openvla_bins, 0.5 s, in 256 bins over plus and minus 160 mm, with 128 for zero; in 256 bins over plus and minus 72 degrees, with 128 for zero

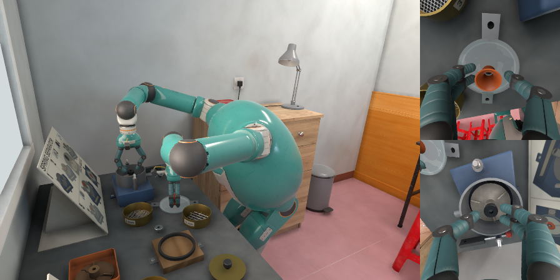R -317 110 1050, -2 95 32, -97 6 -25, 34, tips 0 -26 145, 12 25 146, -12 25 147. L -135 225 1001, -2 95 33, -12 -33 94, 50, tips 0 34 145, 12 -33 146, -12 -33 147. Base. Camera 1348, 2 -95 -33

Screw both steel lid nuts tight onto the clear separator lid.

154 100 162 130 46 100 74 128 128 128 128 128 128 128 128 128 128 128 128 128 128 128 101 128 128 128 128 128 128 128 128 128 128 128 128
